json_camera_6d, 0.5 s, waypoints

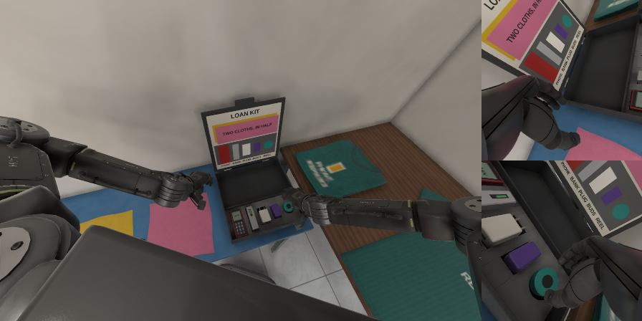R 198 174 717, 10 53 84, -50 -70 50, 44, tips 13 15 104, 18 70 105, 3 74 105, -10 76 102, -23 75 92. L -127 107 641, 0 58 81, -38 75 -54, 45, tips 12 -11 105, 18 -68 105, 3 -69 105, -11 -68 102, -23 -70 92. Base. Head 16 54. Camera 745, 0 -58 -82
{"right": {"position": [0.198, 0.174, 0.717], "rotation": [-0.858, 0.477, -0.193, -0.504, -0.704, 0.500], "gripper": 0.044, "thumb": [0.013, 0.015, 0.104], "index": [0.018, 0.070, 0.105], "middle": [0.003, 0.074, 0.105], "ring": [-0.010, 0.076, 0.102], "little": [-0.023, 0.075, 0.092]}, "left": {"position": [-0.127, 0.107, 0.641], "rotation": [0.925, 0.308, -0.223, -0.380, 0.752, -0.538], "gripper": 0.045, "thumb": [0.012, -0.011, 0.105], "index": [0.018, -0.068, 0.105], "middle": [0.003, -0.069, 0.105], "ring": [-0.011, -0.068, 0.102], "little": [-0.023, -0.070, 0.092]}, "base": [0.000, 0.000, 0.000], "head": [0.280, 0.951]}

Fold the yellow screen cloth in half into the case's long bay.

{"right": {"position": [0.198, 0.193, 0.744], "rotation": [-0.853, 0.483, -0.198, -0.512, -0.700, 0.499], "gripper": 0.059, "thumb": [0.013, 0.003, 0.105], "index": [0.018, 0.075, 0.106], "middle": [0.003, 0.076, 0.105], "ring": [-0.010, 0.076, 0.102], "little": [-0.024, 0.078, 0.091]}, "left": {"position": [-0.128, 0.107, 0.641], "rotation": [0.925, 0.308, -0.223, -0.380, 0.752, -0.538], "gripper": 0.045, "thumb": [0.012, -0.010, 0.105], "index": [0.018, -0.068, 0.105], "middle": [0.003, -0.069, 0.105], "ring": [-0.011, -0.069, 0.102], "little": [-0.023, -0.070, 0.092]}, "base": [0.000, 0.000, 0.000], "head": [0.280, 0.950]}
